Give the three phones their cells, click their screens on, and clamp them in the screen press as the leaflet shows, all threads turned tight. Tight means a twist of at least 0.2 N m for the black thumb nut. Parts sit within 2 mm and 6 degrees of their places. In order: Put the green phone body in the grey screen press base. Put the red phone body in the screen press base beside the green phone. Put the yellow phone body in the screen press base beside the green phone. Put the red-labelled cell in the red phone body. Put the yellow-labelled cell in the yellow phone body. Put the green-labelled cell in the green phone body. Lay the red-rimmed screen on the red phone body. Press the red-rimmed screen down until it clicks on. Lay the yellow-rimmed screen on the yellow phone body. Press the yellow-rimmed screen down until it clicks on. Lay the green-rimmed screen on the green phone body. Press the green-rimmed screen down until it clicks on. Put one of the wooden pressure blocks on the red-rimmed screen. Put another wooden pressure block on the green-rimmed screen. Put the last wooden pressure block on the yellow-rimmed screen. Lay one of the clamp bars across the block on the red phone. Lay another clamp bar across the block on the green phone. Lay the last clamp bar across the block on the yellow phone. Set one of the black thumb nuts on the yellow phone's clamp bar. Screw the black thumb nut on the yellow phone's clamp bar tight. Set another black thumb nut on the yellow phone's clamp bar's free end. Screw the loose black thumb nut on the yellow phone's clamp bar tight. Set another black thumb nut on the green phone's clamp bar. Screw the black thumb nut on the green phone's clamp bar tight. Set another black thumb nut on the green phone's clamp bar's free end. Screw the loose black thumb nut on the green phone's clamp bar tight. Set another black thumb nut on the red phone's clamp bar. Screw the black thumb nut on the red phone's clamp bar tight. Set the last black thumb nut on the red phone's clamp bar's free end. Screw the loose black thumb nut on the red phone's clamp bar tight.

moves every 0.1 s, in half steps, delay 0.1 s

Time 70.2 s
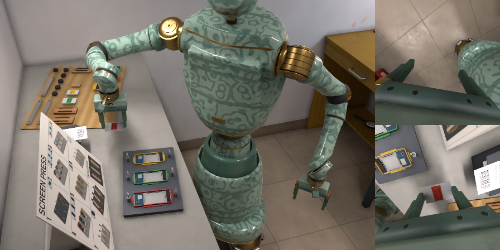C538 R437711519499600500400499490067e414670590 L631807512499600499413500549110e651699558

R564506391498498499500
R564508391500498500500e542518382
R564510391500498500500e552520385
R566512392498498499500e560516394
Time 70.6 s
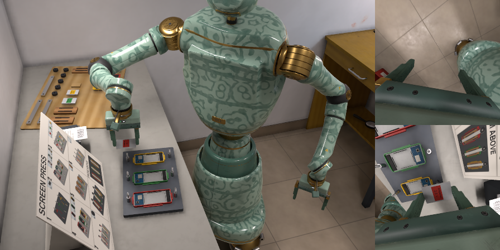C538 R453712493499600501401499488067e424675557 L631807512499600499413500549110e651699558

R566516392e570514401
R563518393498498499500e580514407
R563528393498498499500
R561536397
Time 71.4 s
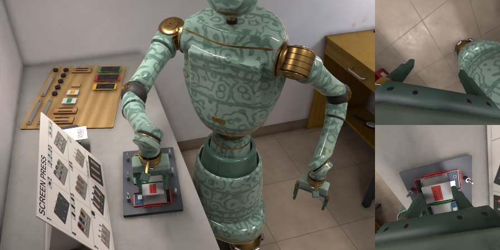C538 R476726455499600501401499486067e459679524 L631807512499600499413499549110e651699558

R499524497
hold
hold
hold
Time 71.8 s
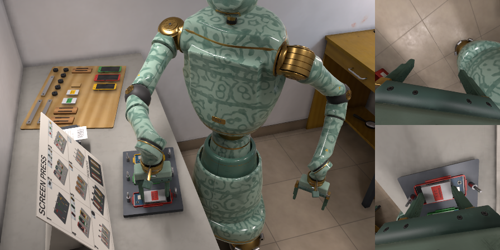C538 R476729454499600500401499487067e460680525 L631807512499600499413499549110e651699558

hold
hold
R499500502500498500500
hold
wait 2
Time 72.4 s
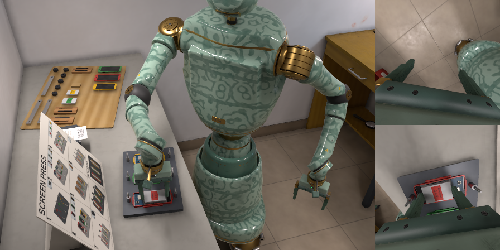C538 R476730454499600500401499486067e460680525 L631807512499600499413499549110e651699558

R500502500
R500504500498500499500
R502506501
R500506500
hold
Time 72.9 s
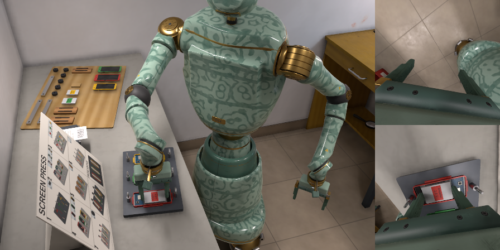C538 R476731454499600499401499486067e460681525 L631807512499600499413499549110e651699558

hold
hold
R502500501500500500507
hold
hold
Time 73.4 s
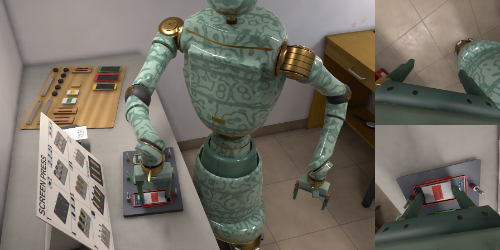C538 R476731454499600499401499486074e460681525 L631807512499600499413499549110e651699558

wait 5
R499486502
R498470504500500500486
R491452513
R480446532
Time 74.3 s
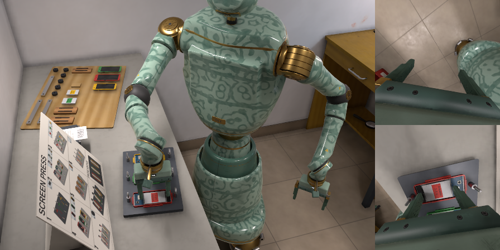C538 R476727455499600499401499486061e457679526 L631807512499600499413499549110e651699558

R460448560
R441456587
R433468602501502498500
R432478609
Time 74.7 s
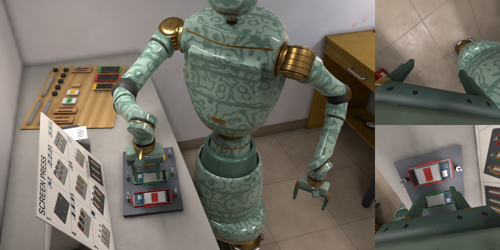C538 R468718466499600498401499486060e444678533 L631807512499600499413499549110e651699558

R431484610503502499500e418494596
R430488612e428494602
R428492611503502499500e438494610
R428492611503504499500e448488613
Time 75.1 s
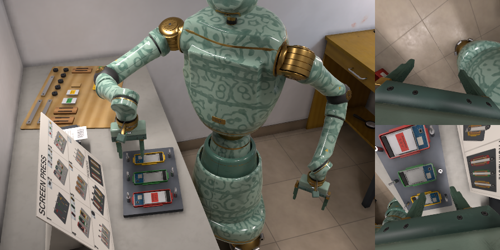C538 R454714489499600498401499487060e426677554 L631807512499600499413499549110e651699558

R430494612e456484617
R430496612503502499500e466480621
R430496612503504499500e477478626
R430498612
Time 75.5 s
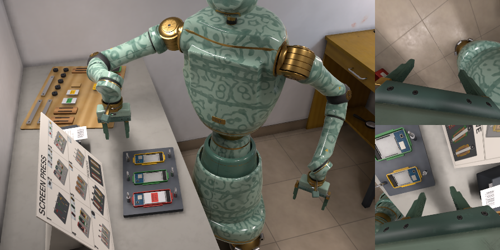C538 R438712511500600499401500489060e417675579 L631807512499600499413499549110e651699558

R429498609502502501500
R429500609502502501500
R429500609502504501500
R431500610
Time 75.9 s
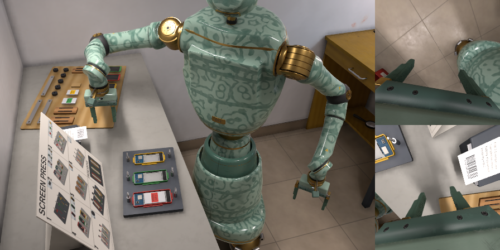C538 R423712535500600499400500491060e415666607 L631807512499600499413499549110e651699558

R432500609503504499500
R430500608
R430502608500502500500
R430504608e544426549
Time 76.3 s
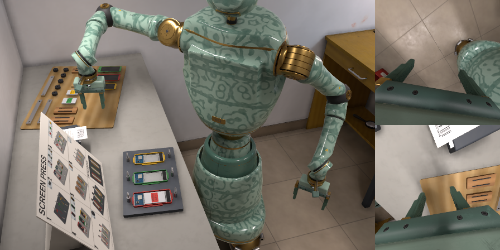C538 R408713558500600500400500494060e421642627 L631807512499600499413499549110e651699558

R430506608500502500500
R429508605500504500500
R431512606
R431516606500502500500
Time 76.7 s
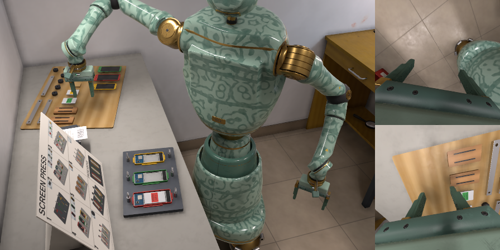C538 R391714583500600500400500496060e431629637 L631807512499600499413499549110e651699558

R430522608
R433528602
R442538589502502501500
R451548573
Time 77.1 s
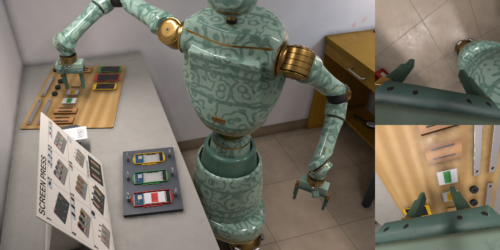C538 R378719603501600499400500497060e432630639 L631807512499600499413499549110e651699558

R469546545
R489536517
R499520502
hold
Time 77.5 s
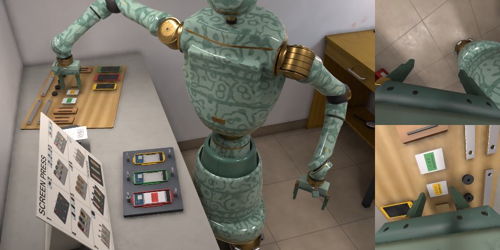C538 R371728614500600500400500498060e429636637 L631807512499600499413500549110e651699558

hold
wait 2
R501500498
hold
hold
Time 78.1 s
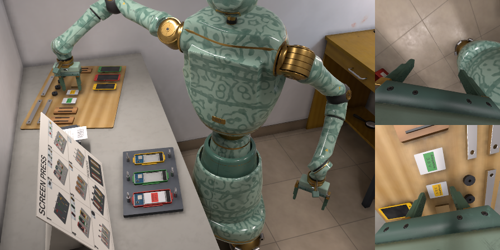C538 R371729614500600500400500498060e428636637 L631807512499600499413500549110e651699558

hold
R500506500499500502500
R500514500
R500516500
R498514499
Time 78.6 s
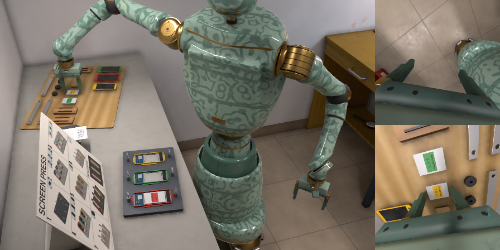C538 R371731614499600500400499497060e428637636 L631807512499600499413500549110e651699558

R500508500
hold
hold
R500498500500500500489
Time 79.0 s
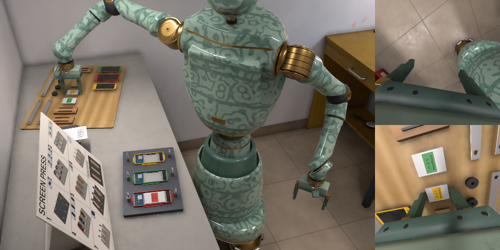C538 R371732614499600500400499497060e428638636 L631807512499600499413500549110e651699558

hold
hold
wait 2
R500492500
R500486500
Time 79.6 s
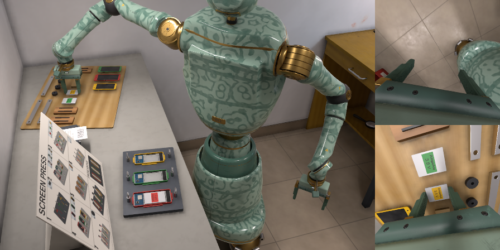C538 R371732614499600500400499497052e428638636 L631807512499600499413500549110e651699558

R502482501
R502484501
R500490500
hold
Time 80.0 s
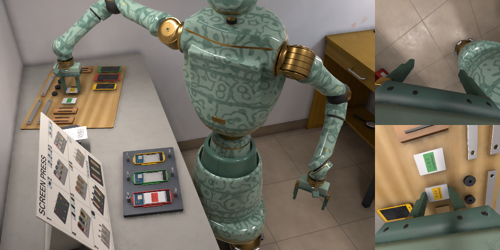C538 R371729614499600500400499498052e428636637 L631807512499600499413500549110e651699558

hold
hold
R509492491
R520488477e510494510
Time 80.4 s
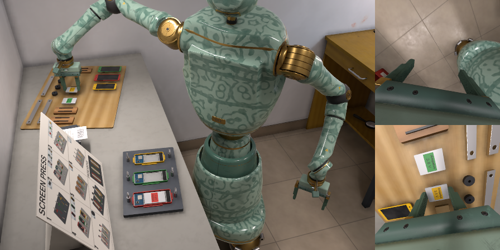C538 R371729614499600500400499498052e429636637 L631807512499600499413500549110e651699558

R541486454e512488511
R560486432e511478506
R575488416500498500500
R583492406
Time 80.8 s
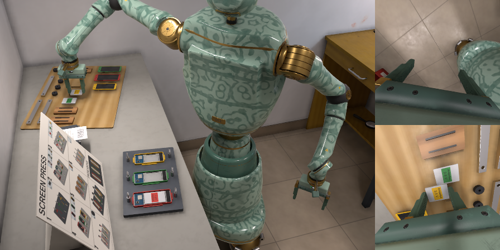C538 R383725600499600500400499497052e431632638 L631807512499600499413500549110e651699558

R588496402498496499500
R588496402499496497500
R587496404501496498500
R585498403501496498500e472538476
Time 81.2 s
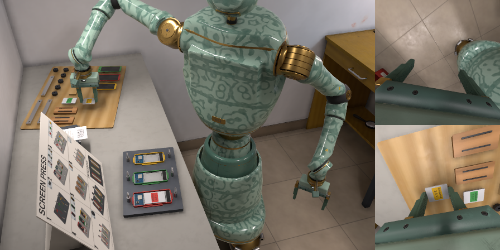C538 R399725582499600500400499495052e429631636 L631807512499600499413500549110e651699558

R585500403498496499500
R585500403498496499500
R587500404
R586500401500498500500
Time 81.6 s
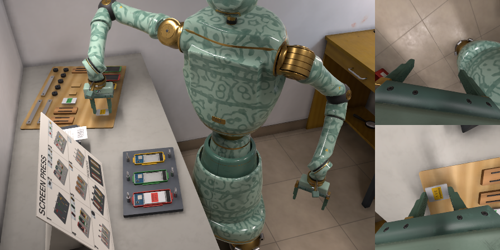C538 R417725561499600500400499492052e423641630 L631807512499600499413500549110e651699558

R583500402500496500500
R583500402
R585500403500496500500e486602388
R585502403500496500500e496580375
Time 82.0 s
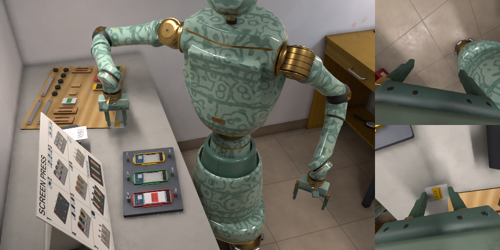C538 R436725540499600500401499490052e416665613 L631807512499600499413500549110e651699558

R585502403
R586502401498498499500
R585504403498496499500
R583506406
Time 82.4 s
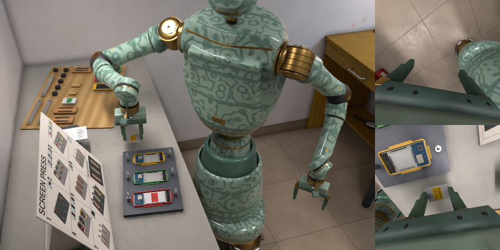C538 R454725519499600500401499487052e417679585 L631807512499600499413500549110e651699558

R575508416
R561512433500498500500e541522417
R539516458
R518518480
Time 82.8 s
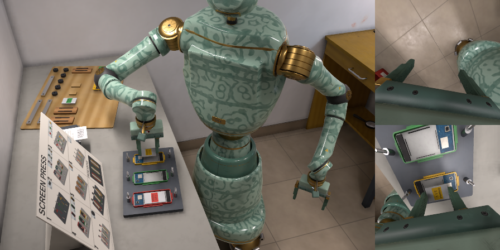C538 R469727503499600501401499485052e426683561 L631807512499600499413500549110e651699558

R506512494
hold
hold
hold
hold
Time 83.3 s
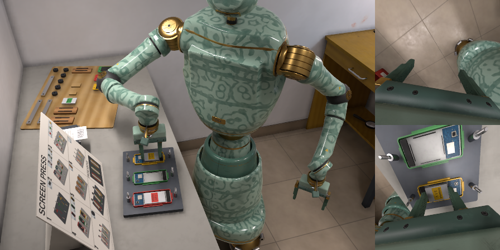C538 R470729501499600500401499485052e428686559 L631807512499600499413499549110e651699558

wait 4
R500504500
R500508500498502499500
R500508500
R500506500
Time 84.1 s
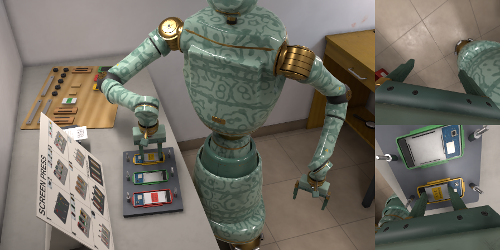C538 R470731501500600500401500486052e428687559 L631807512499600499413499549110e651699558

hold
hold
hold
R500500500500500500507
hold
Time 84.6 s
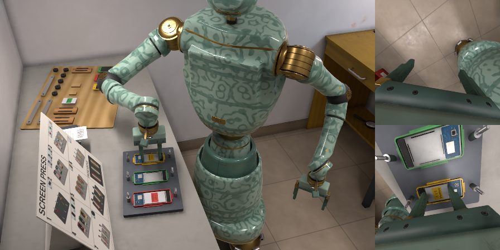C538 R470731501499600499401499486058e428687559 L631807512499600499413499549110e651699558

hold
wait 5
R498486504500500500510
R490474510
R469466531
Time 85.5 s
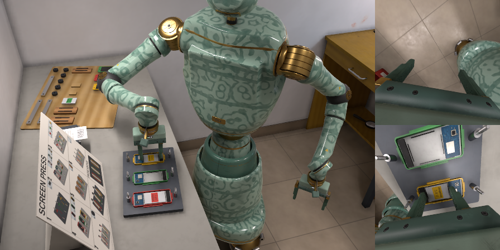C538 R469729501499600499401499486068e427685560 L631807512499600499413499549110e651699558

R445466554500502500500
R422470576e457472595
R411478588501502498500e461474618
R405486594503504499500
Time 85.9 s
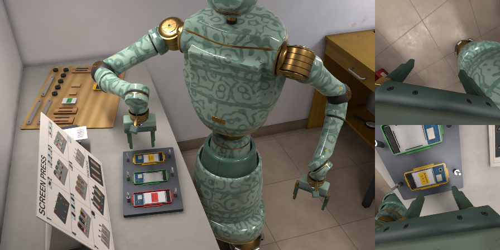C538 R459723511499600499401499487068e420680572 L631807512499600499413499549110e651699558

R404492596
R404494596502504501500
R404494596
R404496593500504500500
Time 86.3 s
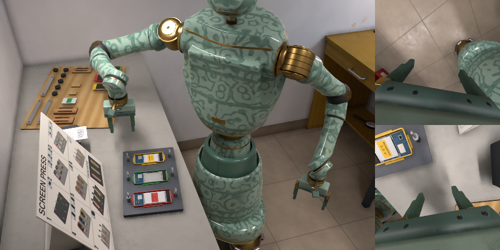C538 R439721531500600500401500490068e415671600 L631807512499600499413499549110e651699558

R404498593500504500500
R405498594502504501500
R405500594502504501500
R405500591500504500500
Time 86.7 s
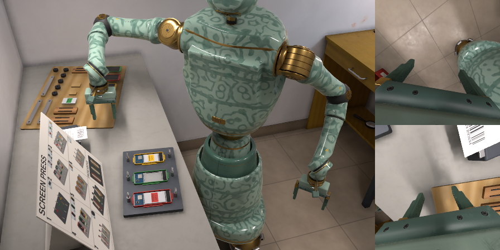C538 R418721551500600500400500493068e418652622 L631807512499600499413499549110e651699558

R405502591
R404504593500502500500
R405506594500504500500
R406508592
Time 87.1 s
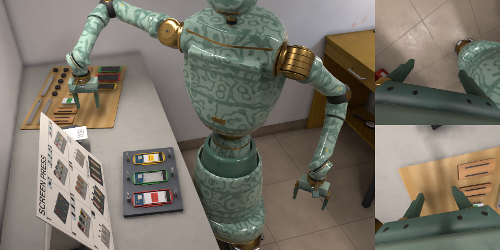C538 R395722573500600500400500495068e425636632 L631807512499600499413499549110e651699558

R407510591501502503500
R414516583
R428524570502502501500
R454528543
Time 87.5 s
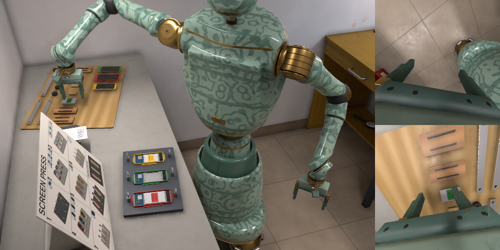C538 R376724592500600500400500497068e425637632 L631807512499600499413499549110e651699558

R478526520
R495518504
hold
hold
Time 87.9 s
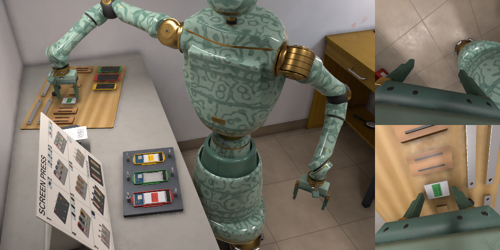C538 R371729596500600500400500498068e424639631 L631807512499600499413499549110e651699558

hold
hold
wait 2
R500506500
R500512500497500501500
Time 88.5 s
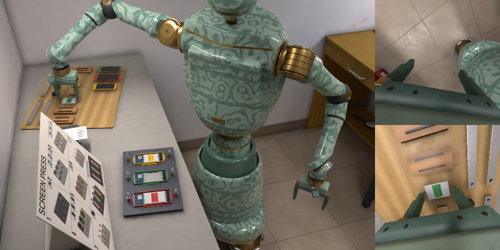C538 R371729596500600500400500498068e424640631 L631807512499600499413499549110e651699558

R500516500
R500512500
R500508500
hold
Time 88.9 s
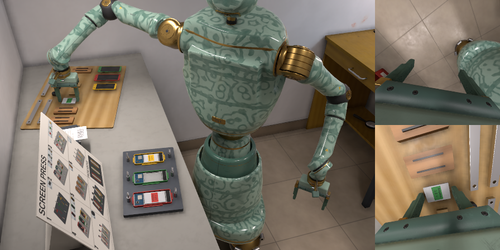C538 R371732596499600499400499498068e424641631 L631807512499600499413500549110e651699558

hold
R502498501500500500489
hold
hold
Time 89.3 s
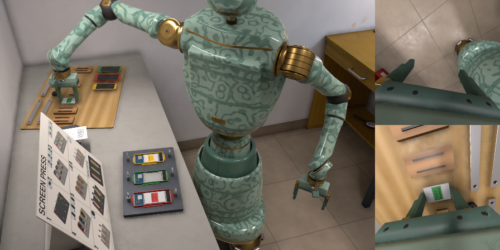C538 R371732596499600499400499498059e424641631 L631807512499600499413500549110e651699558

hold
R500498500
R500492500
R500486500
R500482500
R500484500
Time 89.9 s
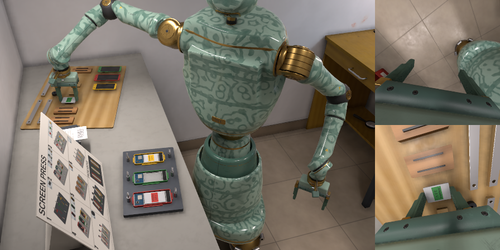C538 R371730596499600499400499498060e424640631 L631807512499600499413500549110e651699558

R500490500
hold
hold
R504484497e503500506
